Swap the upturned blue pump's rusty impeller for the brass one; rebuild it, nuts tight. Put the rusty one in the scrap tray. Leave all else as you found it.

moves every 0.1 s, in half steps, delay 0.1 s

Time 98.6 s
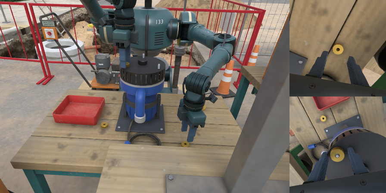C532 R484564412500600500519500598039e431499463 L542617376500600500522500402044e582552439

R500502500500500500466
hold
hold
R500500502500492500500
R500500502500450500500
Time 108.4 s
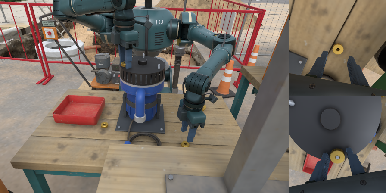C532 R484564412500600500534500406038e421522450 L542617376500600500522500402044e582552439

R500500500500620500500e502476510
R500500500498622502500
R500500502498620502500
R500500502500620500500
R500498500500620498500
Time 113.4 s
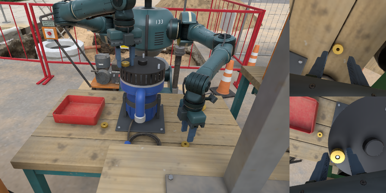C532 R484564412500600500597500524038e421526449 L542617376500600500522500402044e582552439

R500498500500618500500
R500500500500618500500e502478508
R500500500498618500500
R500500500498620500500
R500500500500618500500
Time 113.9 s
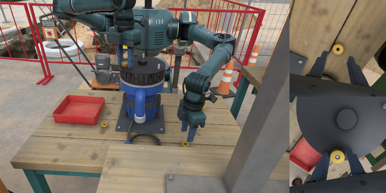C532 R484564412500600500573500432038e421521451 L542617376500600500522500402044e582552439

R500500500500618500500e504478510
R500498500500618500500
R500500502500616500500
R500500500500618500500
R500500500498618500500e508474512
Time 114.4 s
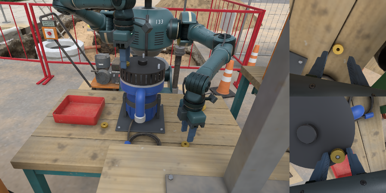C532 R484564412500600500473500404038e422516453 L542617376500600500522500402044e582552439

R500498500498618500500
R500500500500618500500
R500500500500618500500
R500500500500618500500
R500498500498616500500
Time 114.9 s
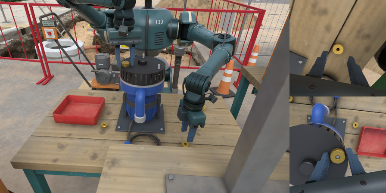C532 R484564412500600500400500492038e424509457 L542617376500600500522500402044e582552439

R500500500500616500500
R500500502500618500500
R500500500500620500500
R500500500500620500500
R500498500500618500500e521468521
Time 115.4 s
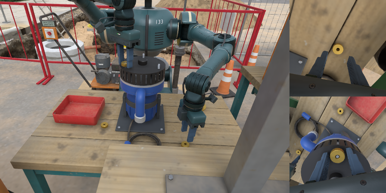C532 R484564412500600500448500585038e427503461 L542617376500600500522500402044e582552439

R500498500498616500500
R500500500498602500462
R500502500500520500500
R500500500502430500500
R500500500502386500500
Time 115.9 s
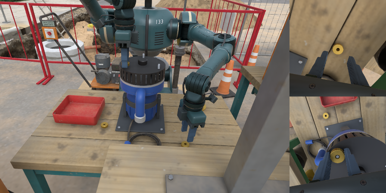C532 R484564412500600500484500599027e429500463 L542617376500600500522500402044e582552439

R500500500500378500500
R500500500500380500500
R500500500500378500500e486524486
R500500500500378500500
R500500500500378500500
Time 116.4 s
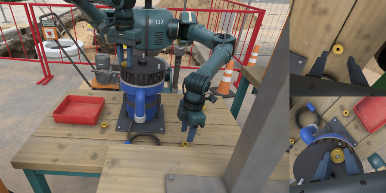C532 R484563412500600500408500539027e425506459 L542617376500600500522500402044e582552439

R500500500502380500500
R500500500500380502500
R500500500500380500500e494520488
R500500500502378500500
R500502500500380500500
